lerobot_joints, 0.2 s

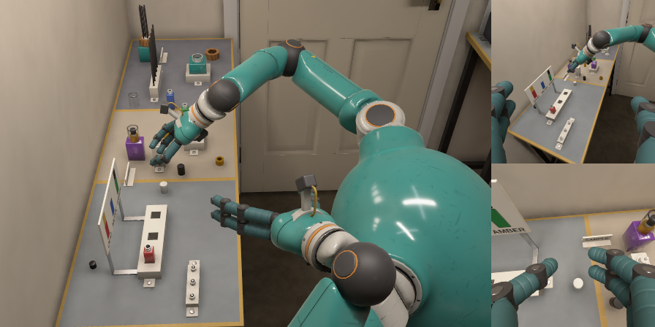R joints 108 70 -59 120 -119 78 -26, 599 -125 133, 69 16 -71, 23 -97 1, 34, tips 0 -26 145, 12 25 147, -12 25 147. L joints 80 81 49 138 -57 95 -55, 271 204 374, 64 -69 -33, -76 -62 -17, 126, tips 0 75 145, 12 -74 147, -12 -74 147. Torso joints 359. Base. Camera 164 754 937, 18 -73 -66, -97 -24 0
{"right_j1.pos": 108.5, "right_j2.pos": 69.6, "right_j3.pos": -59.3, "right_j4.pos": 119.8, "right_j5.pos": -119.4, "right_j6.pos": 78.1, "right_j7.pos": -25.7, "right_grip.pos": 27, "right_thumb_x.pos": 0.0, "right_thumb_y.pos": -25.9, "right_thumb_z.pos": 145.3, "right_index_x.pos": 11.5, "right_index_y.pos": 24.7, "right_index_z.pos": 146.6, "right_middle_x.pos": -11.5, "right_middle_y.pos": 24.7, "right_middle_z.pos": 146.7, "left_j1.pos": 80.5, "left_j2.pos": 81.2, "left_j3.pos": 49.2, "left_j4.pos": 138.3, "left_j5.pos": -57.4, "left_j6.pos": 94.6, "left_j7.pos": -55.0, "left_grip.pos": 100, "left_thumb_x.pos": 0.0, "left_thumb_y.pos": 75.2, "left_thumb_z.pos": 145.4, "left_index_x.pos": 11.5, "left_index_y.pos": -74.1, "left_index_z.pos": 146.5, "left_middle_x.pos": -11.5, "left_middle_y.pos": -74.1, "left_middle_z.pos": 146.5, "t1.pos": 358.6, "forward.pos": 0.0, "left.pos": 0.0, "turn_left.pos": 0.0}

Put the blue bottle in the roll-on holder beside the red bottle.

{"right_j1.pos": 105.3, "right_j2.pos": 78.1, "right_j3.pos": -58.2, "right_j4.pos": 117.6, "right_j5.pos": -115.5, "right_j6.pos": 71.2, "right_j7.pos": -33.6, "right_grip.pos": 27, "right_thumb_x.pos": 0.0, "right_thumb_y.pos": -25.9, "right_thumb_z.pos": 145.3, "right_index_x.pos": 11.5, "right_index_y.pos": 24.6, "right_index_z.pos": 146.5, "right_middle_x.pos": -11.5, "right_middle_y.pos": 24.7, "right_middle_z.pos": 146.6, "left_j1.pos": 80.4, "left_j2.pos": 81.2, "left_j3.pos": 49.2, "left_j4.pos": 138.3, "left_j5.pos": -57.4, "left_j6.pos": 94.6, "left_j7.pos": -54.9, "left_grip.pos": 100, "left_thumb_x.pos": 0.0, "left_thumb_y.pos": 75.2, "left_thumb_z.pos": 145.4, "left_index_x.pos": 11.5, "left_index_y.pos": -74.1, "left_index_z.pos": 146.5, "left_middle_x.pos": -11.5, "left_middle_y.pos": -74.1, "left_middle_z.pos": 146.5, "t1.pos": 358.9, "forward.pos": 0.0, "left.pos": 0.0, "turn_left.pos": 0.0}
